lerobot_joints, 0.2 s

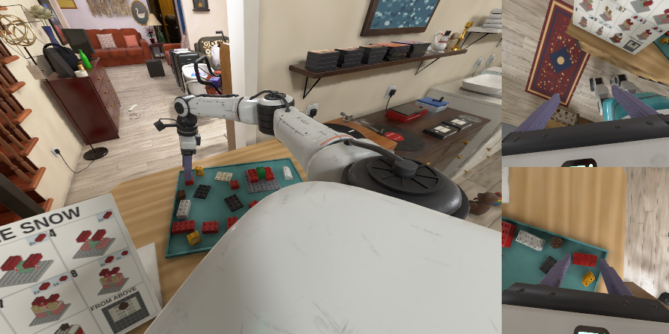R joints 82 49 -89 53 98 -74 -48, 601 -419 56, 14 17 -98, 77 -64 0, 71. L joints -2 128 44 120 -37 99 -129, 269 258 382, 0 0 -100, 0 -100 0, 128. Torso joints 374. Base. Head -60 40. Camera 112 -74 533, 38 -66 -65, -87 -50 0
{"right_j1.pos": 81.6, "right_j2.pos": 48.9, "right_j3.pos": -88.6, "right_j4.pos": 52.6, "right_j5.pos": 98.1, "right_j6.pos": -74.2, "right_j7.pos": -48.4, "right_grip.pos": 56, "left_j1.pos": -2.4, "left_j2.pos": 127.7, "left_j3.pos": 44.5, "left_j4.pos": 119.5, "left_j5.pos": -36.9, "left_j6.pos": 98.9, "left_j7.pos": -129.5, "left_grip.pos": 100, "t1.pos": 374.3, "forward.pos": 0.0, "left.pos": 0.0, "turn_left.pos": 0.0, "pan.pos": -60.2, "tilt.pos": 40.2}

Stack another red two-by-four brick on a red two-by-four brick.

{"right_j1.pos": 81.1, "right_j2.pos": 48.9, "right_j3.pos": -88.5, "right_j4.pos": 52.6, "right_j5.pos": 98.1, "right_j6.pos": -73.8, "right_j7.pos": -48.5, "right_grip.pos": 56, "left_j1.pos": -2.4, "left_j2.pos": 127.8, "left_j3.pos": 44.5, "left_j4.pos": 119.5, "left_j5.pos": -36.9, "left_j6.pos": 98.9, "left_j7.pos": -129.4, "left_grip.pos": 100, "t1.pos": 374.2, "forward.pos": -0.2, "left.pos": 0.0, "turn_left.pos": 0.0, "pan.pos": -60.1, "tilt.pos": 40.2}
